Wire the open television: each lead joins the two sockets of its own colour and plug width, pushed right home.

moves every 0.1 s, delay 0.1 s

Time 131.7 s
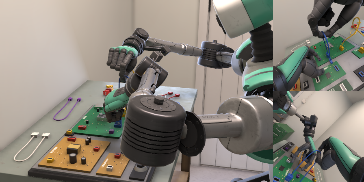C520 R493593512474574438491434426000t517541607i519551608m507545562r490543556l478542551e572597603 L495620504513593535594500466027t515482625i515423626m506457574r490460566l478461560e509576392

R511496491 L509491492i500501500e506493493
R508497492 L507493494
R505497495 L505496496
R503498498 L502498498i500501500
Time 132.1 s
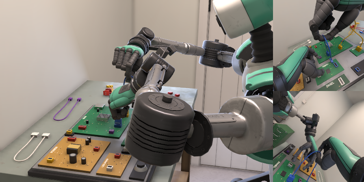C520 R496592509474574438491434426000t517541607i519551608m507545562r490543556l478542551e573596604 L498617502513593536594500466027t515482625i515423626m506457574r490460566l478461560e511574390

hold
hold
hold
hold
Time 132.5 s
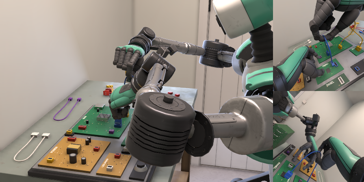C520 R496592509474574438491434426000t517541607i519551608m507545562r490543556l478542551e573596604 L498617501513593535594500466027t515482625i515424626m506457574r490460566l478461560e511574389

hold
hold
hold
hold
